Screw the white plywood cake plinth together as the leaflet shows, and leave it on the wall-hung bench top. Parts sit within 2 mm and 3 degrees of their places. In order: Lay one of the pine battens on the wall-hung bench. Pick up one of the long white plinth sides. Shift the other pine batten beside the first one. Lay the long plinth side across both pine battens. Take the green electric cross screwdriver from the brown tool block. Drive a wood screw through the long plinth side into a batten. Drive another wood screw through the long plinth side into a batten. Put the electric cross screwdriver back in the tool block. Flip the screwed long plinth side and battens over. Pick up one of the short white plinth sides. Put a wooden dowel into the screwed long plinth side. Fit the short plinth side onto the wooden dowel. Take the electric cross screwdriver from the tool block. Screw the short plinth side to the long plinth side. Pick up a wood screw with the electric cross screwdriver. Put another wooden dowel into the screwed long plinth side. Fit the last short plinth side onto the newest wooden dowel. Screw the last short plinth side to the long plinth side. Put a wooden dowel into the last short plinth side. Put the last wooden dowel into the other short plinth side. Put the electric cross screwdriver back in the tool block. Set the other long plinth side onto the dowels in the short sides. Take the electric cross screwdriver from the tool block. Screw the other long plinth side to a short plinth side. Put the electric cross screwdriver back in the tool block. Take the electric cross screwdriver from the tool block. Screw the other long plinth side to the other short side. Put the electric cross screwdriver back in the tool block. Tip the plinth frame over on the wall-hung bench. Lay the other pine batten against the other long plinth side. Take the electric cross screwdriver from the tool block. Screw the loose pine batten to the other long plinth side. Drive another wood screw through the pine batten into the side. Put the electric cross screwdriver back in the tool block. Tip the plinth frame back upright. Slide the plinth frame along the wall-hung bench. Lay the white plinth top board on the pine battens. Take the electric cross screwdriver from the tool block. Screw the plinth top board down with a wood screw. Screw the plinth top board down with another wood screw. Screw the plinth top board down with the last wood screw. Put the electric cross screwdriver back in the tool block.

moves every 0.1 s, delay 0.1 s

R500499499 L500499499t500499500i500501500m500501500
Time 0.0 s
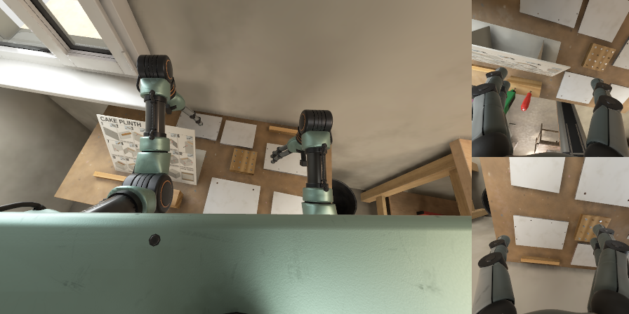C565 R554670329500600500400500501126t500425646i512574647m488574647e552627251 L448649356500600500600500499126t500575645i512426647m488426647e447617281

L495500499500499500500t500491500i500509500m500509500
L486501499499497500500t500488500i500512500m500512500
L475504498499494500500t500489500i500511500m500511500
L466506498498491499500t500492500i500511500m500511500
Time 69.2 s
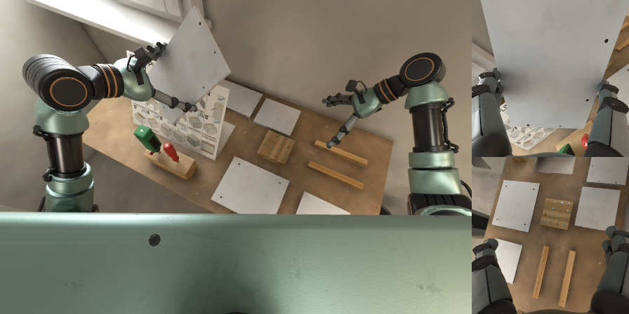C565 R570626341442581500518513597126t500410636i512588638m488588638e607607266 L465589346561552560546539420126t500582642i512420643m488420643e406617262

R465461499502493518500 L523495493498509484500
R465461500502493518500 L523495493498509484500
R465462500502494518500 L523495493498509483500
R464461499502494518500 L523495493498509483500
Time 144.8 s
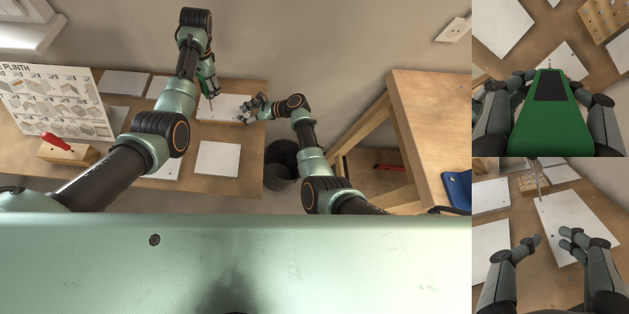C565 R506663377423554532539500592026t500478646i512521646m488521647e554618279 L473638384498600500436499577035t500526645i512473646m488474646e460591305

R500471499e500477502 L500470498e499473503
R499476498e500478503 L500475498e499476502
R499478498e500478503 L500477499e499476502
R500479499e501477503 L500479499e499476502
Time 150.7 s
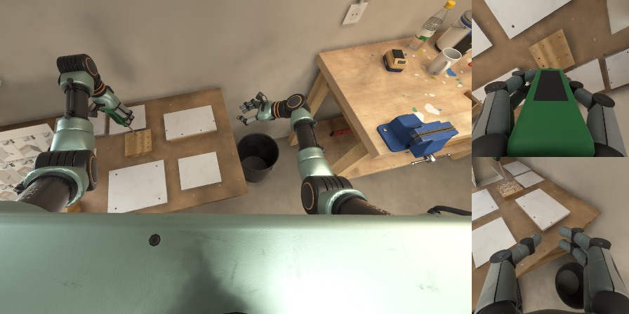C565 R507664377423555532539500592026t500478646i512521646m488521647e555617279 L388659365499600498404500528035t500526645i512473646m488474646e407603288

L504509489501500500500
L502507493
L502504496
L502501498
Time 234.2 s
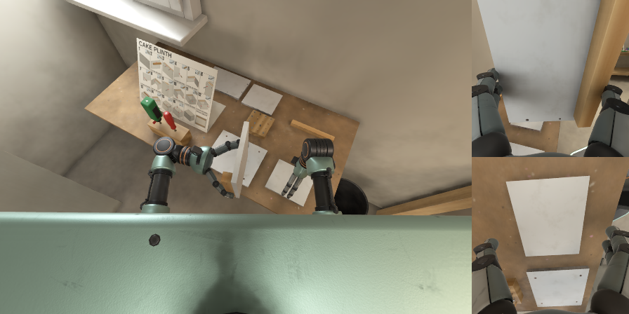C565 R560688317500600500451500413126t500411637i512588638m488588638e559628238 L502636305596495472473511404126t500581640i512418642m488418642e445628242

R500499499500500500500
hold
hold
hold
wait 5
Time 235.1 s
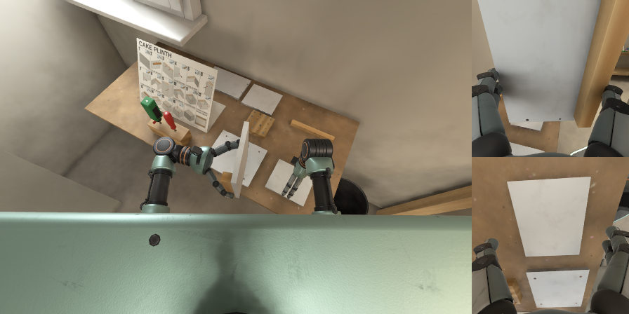C565 R560688317500600500451500413126t500411637i512588638m488588638e559628238 L502636305596495472473511404126t500581640i512418642m488418642e445628242

R500499500
Lm500540509
hold
Li500545509
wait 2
Lt500454510
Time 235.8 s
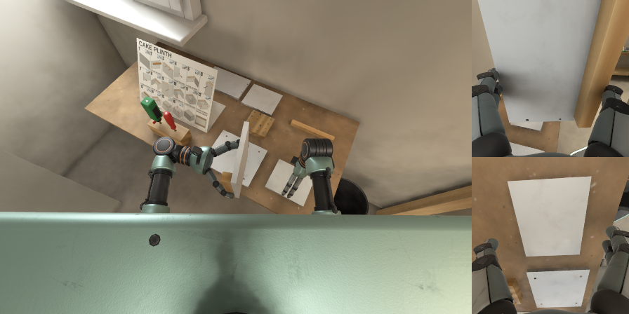C565 R560688318500600500451500413126t500411637i512588638m488588638e559628238 L502636305596495472473511404126t500581640i512418642m488418642e445628242

hold
hold
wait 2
R499506499
R499514499
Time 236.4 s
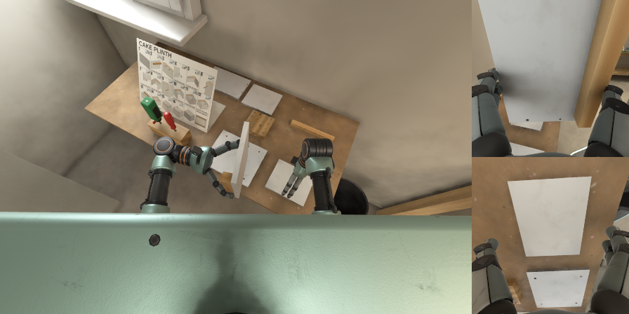C565 R560688318500600500451500413126t500411637i512588638m488588638e559628238 L502636305596495472473511404126t500581640i512418642m488419642e445628242

R499524499
R499529499
R499528498
R500524499
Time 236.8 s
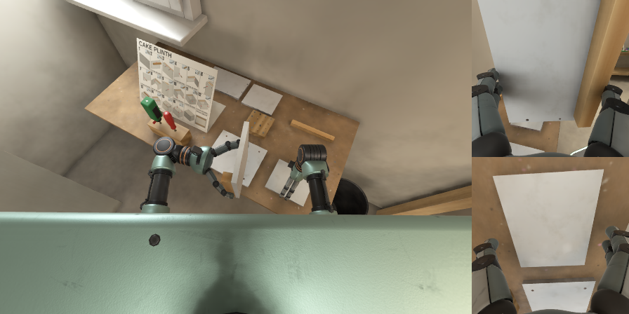C565 R559701317500600500451500413126t500411637i512588638m488588638e559628239 L502636305596495472473511404126t500582640i512418642m488418642e445628242

R500517499
R500510499
R500504498
hold
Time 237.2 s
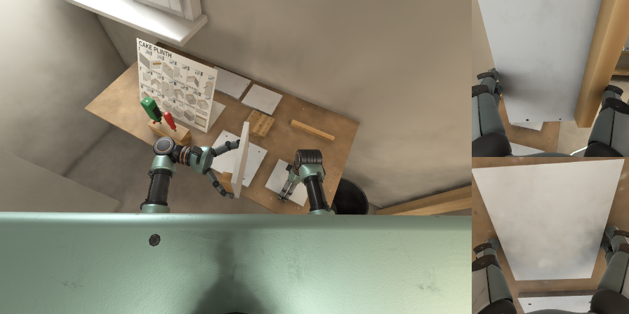C565 R559706317500600500451500413126t500411637i512588638m488588638e559628240 L502636305596495472473511404126t500581640i512418642m488419642e445628242

R500499499
hold
hold
hold
Rt500504502i500498501m500497502
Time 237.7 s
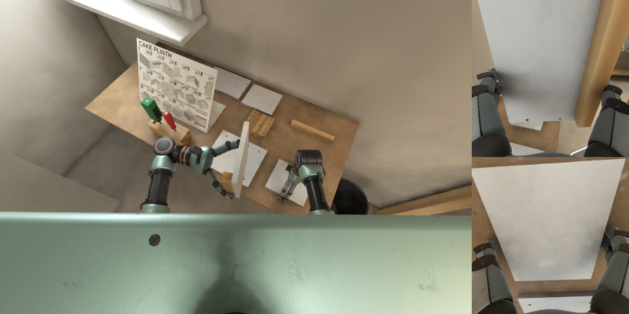C565 R559706317500600500451500413126t500411637i512588638m488588638e559628240 L502636305596495472473511404126t500582640i512418642m488418642e445628242

Rt500512508i500490507m500489508
Ri500489508m500488508 Lt500454510
Rt500507505i500489507m500493504
Rt500505502i500495502m500492503
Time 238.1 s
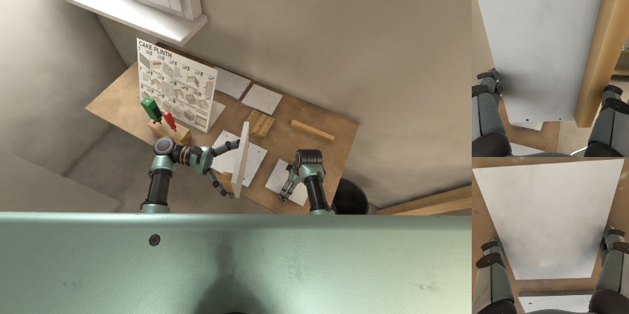C565 R559705318500600500451500413126t500417642i512584642m488584642e559628240 L502636305596495472473511404126t500582640i512418642m488418642e445628243

Rt500524508i500481507m500479508
Rt500543510i500467509m500465510
Rt500555509i500458510m500455510 Li500545509
Ri500458509
hold
Rt500553507i500458509
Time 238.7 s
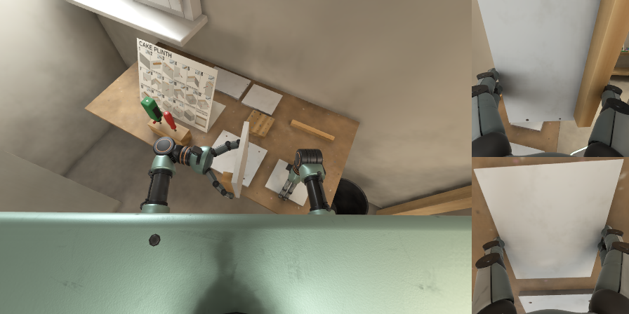C565 R559705318500600501451501413126t500420643i512581642m488581642e559628241 L502636305596495472473511404126t500582640i512418642m488418642e445628243

R500502498
Rt500551507i500460509m500457509
Rt500548508i500462509m500459510
Rt500545508i500465509m500462509
Rt500542509i500468509m500465510
Rt500535509i500473508m500470509
Rt500530508i500477507m500474508
Ri500476508
Rt500534509i500473508m500471509
Rt500541509i500468509m500466509
Rt500545509i500465509m500463510
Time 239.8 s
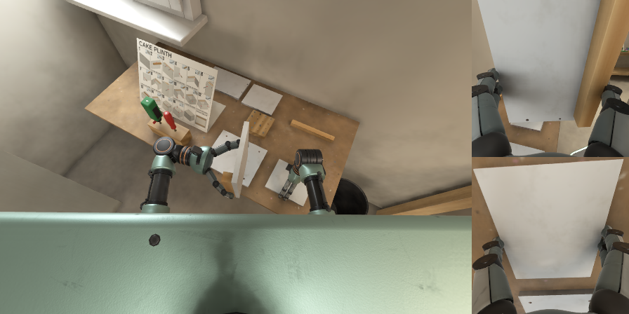C565 R559705318500600500451500413126t500419642i512581642m488581642e559628240 L502636305596495472473511404126t500582640i512418642m488418642e445628243

R500498498t500546509m500462510
R500491498i500464509m500461509
R500483499t500547509m500462509
R500476500t500546509i500466509m500463509
R499476499
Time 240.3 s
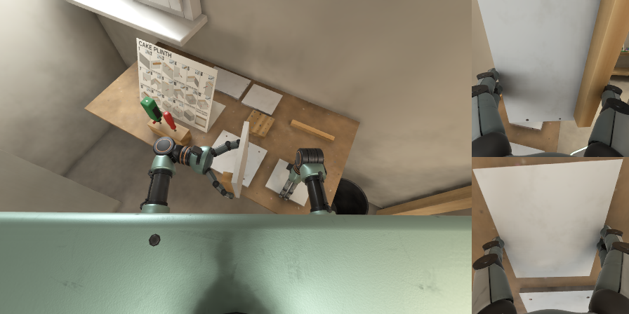C565 R559702317500600500451500413126t500419642i512580643m488580643e558628239 L502636305596495472473511404126t500582640i512418642m488418642e444628242

R499482499t500544509i500468509m500465509
R500489499
Rt500543509i500469508m500467509
hold
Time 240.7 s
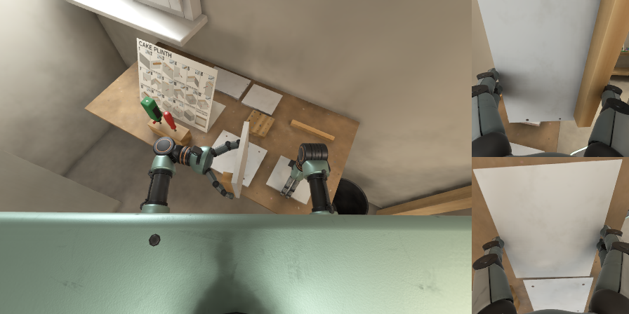C565 R559695317500600500451500413126t500419642i512580643m488580643e558628238 L502636305596495472473511404126t500582640i512418642m488418642e445628242

Rt500541509i500470508m500468509
Ri500471508
hold
Rm500469509 Lm500541509
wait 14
Rt500540509i500472508m500470508 Lt500453509
hold
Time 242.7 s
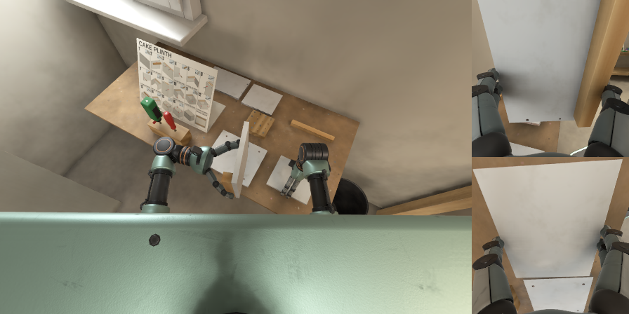C565 R559695317500600500451500413126t500419642i512580643m488580643e558628238 L502636305596495472473511404126t500582640i512418642m488418642e445628242

hold
Lt500455510m500542510
R500498499t500542509m500469509 Li500545509
R500492498500502500500
R501485496501505501500 Lm500541509
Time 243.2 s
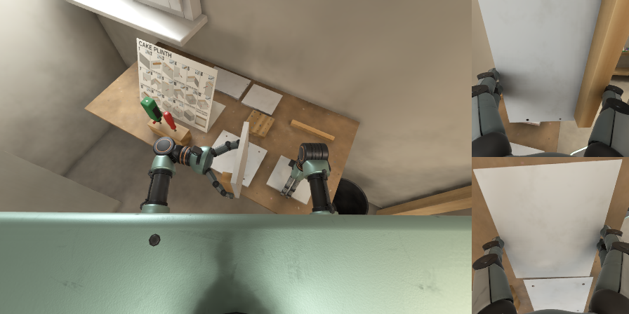C565 R559694317500600500450500413126t500419642i512580643m488580643e558628238 L502636305596495472473511404126t500582640i512419642m488419642e445628242

R502477494502508501500
R502472492501511500500
R502472492501511500500
R502476493501509500500
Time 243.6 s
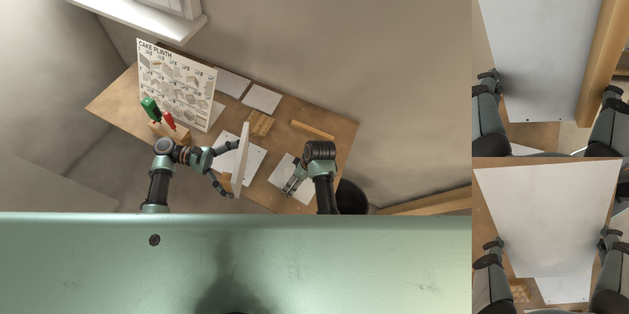C565 R560683315499600502438501422126t500419642i512580643m488581643e560628234 L502636305596495472473511404126t500581640i512419642m488419642e445628242

R502483495501506500500t500540509m500470509 Li500544509
R501487497501504500500
R500493498500502500500
R500497499500501500500
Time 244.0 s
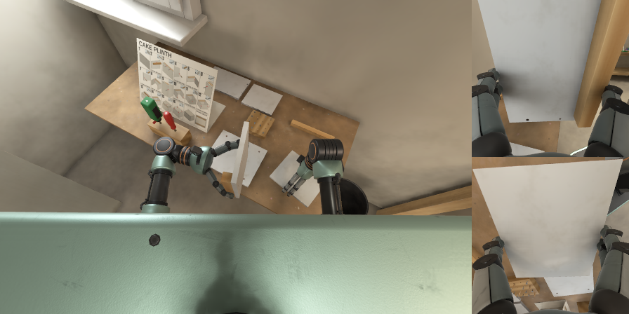C565 R561678313500600503433502426126t500419642i512580643m488581643e561628232 L502636305596495472473511404126t500582640i512419642m488419642e445628242

hold
hold
hold
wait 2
B500500499
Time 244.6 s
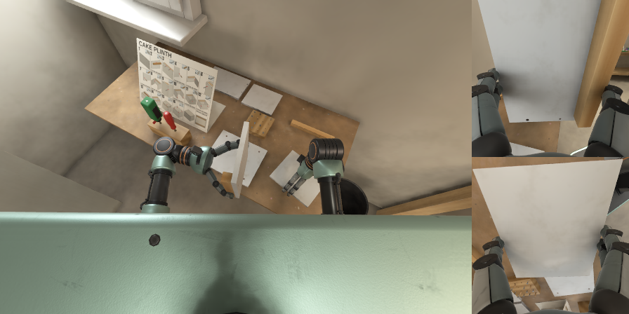C565 R561678314500600503433502426126t500419642i512580643m488581643e561628232 L502636305596495472473511404126t500582640i512419642m488419642e445628242

B500500497
B500500495
B500500492
B500500489
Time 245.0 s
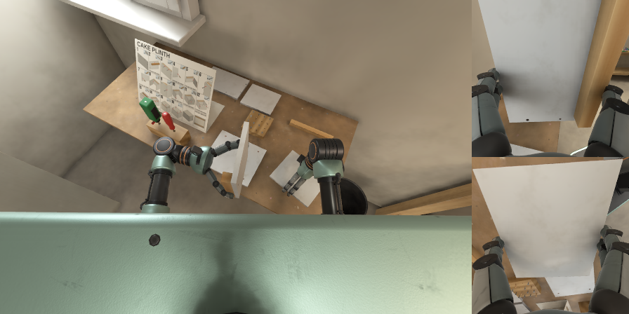C565 R561678314500600503433502426126t500419642i512580643m488581643e561628233 L502636305596495472473511404126t500582640i512419642m488419642e445628242

B499500487
B499499486
B500499485
B500499483
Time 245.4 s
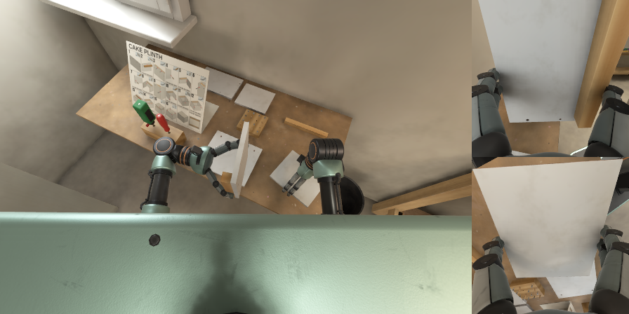C565 R561678314500600503433502426126t500419642i512580643m488581643e561628233 L502636305596495472473511404126t500581640i512419642m488419642e445628242

B499500483
B499500483
B500500483
B500500484
